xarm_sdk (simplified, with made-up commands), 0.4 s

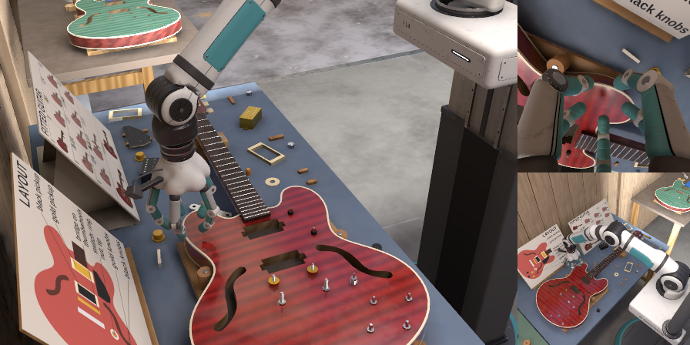R 725 109 109, 0 0 -100, -51 -86 0, 53, tips 0 -34 147, 33 -11 147, 20 28 147, -20 28 147, -32 -11 146. Base. Camera 898 970 802, -29 -77 -56, -93 37 -3
arm.set_servo_cartesian([724.8, 109.3, 109.0, 179.8, 0.0, -30.8])
arm.set_gripper_position(284)
arm.move_thumb(0.0, -34.4, 146.6)
arm.move_index(32.5, -10.6, 146.6)
arm.move_middle(20.5, 27.9, 146.5)
arm.move_ring(-20.3, 27.5, 146.6)
arm.move_little(-32.2, -10.6, 146.4)
base.move(0.0, 0.0, 0.0)

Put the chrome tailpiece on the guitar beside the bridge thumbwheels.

arm.set_servo_cartesian([705.6, 34.3, 118.3, 180.7, 0.9, -17.8])
arm.move_thumb(0.0, -33.9, 146.7)
arm.move_index(32.1, -10.8, 146.7)
arm.move_middle(20.6, 28.2, 146.6)
arm.move_ring(-19.8, 28.5, 146.4)
arm.move_little(-32.5, -10.8, 146.5)
